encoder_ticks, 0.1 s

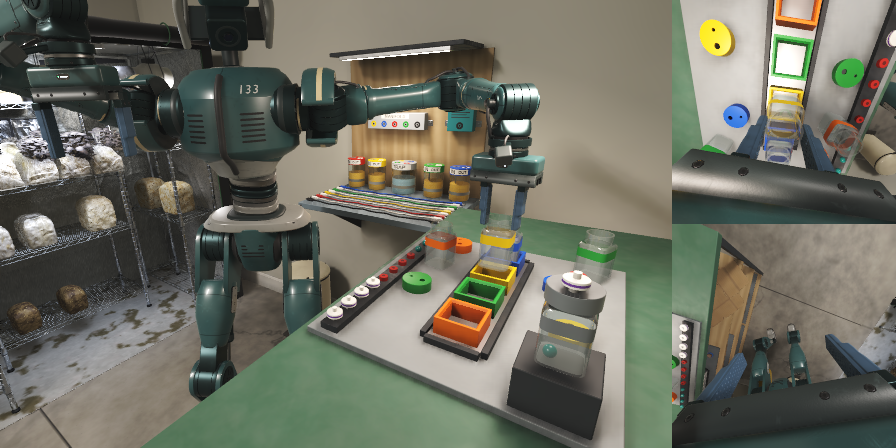R joints 115 36 -88 105 -66 100 -108, 398 -124 316, 0 0 -100, 0 -100 0, 110. L joints 67 104 -70 102 -85 86 -40, 304 560 154, 1 0 -100, -63 -78 -1, 46. Torso joints 438. Base. Camera 973 294 390, -94 -6 -34, -5 100 -3
3351,2463,1048,3247,1294,3190,815,110,2805,3226,1252,3205,1077,3022,1592,46,438,0,0,2048

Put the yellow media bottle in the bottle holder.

3351,2463,1049,3247,1294,3190,815,110,2804,3227,1250,3206,1077,3020,1594,40,438,0,0,2048
